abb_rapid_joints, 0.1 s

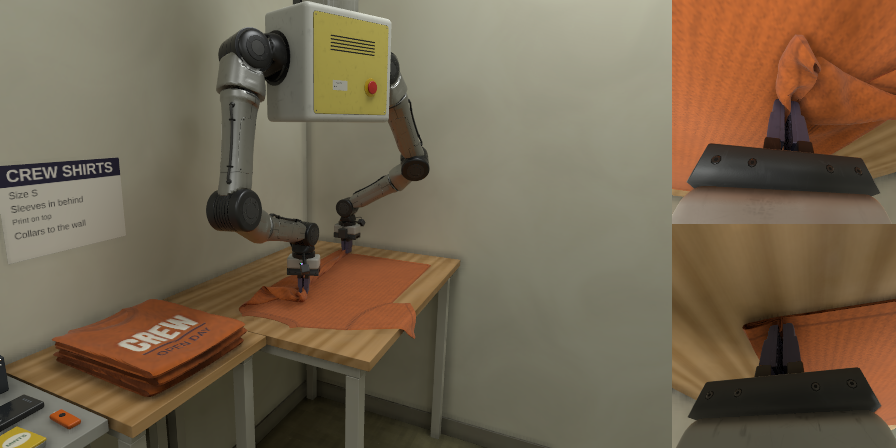R joints 0 40 -36 80 38 -60 -88, 324 -378 804, 0 0 -100, -94 -35 0, 4. L joints -12 17 -67 94 -5 -74 23, 82 32 806, 0 0 -100, 73 68 0, 5. Torso joints 601. Base. Camera -979 863 1302, 72 -66 -21, -67 -74 1
T_ROB_R: MoveAbsJ [0.3,40.5,-36.1,80.2,37.5,-59.7,-88.1], vmax, fine, tool0;
T_ROB_R: g_MoveTo 4.0;
T_ROB_L: MoveAbsJ [-11.7,17.3,-67.5,94.4,-4.8,-73.9,23.0], vmax, fine, tool0;
T_ROB_L: g_MoveTo 4.7;
Set_torso [601.0];
Set_base [0.0,0.0,0.0];

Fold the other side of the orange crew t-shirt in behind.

T_ROB_R: MoveAbsJ [0.2,40.5,-36.1,80.0,37.6,-59.4,-88.2], vmax, fine, tool0;
T_ROB_R: g_MoveTo 0.0;
T_ROB_L: MoveAbsJ [-11.5,17.3,-67.5,94.2,-3.8,-74.0,22.3], vmax, fine, tool0;
T_ROB_L: g_MoveTo 0.0;
Set_base [0.0,0.2,0.0];
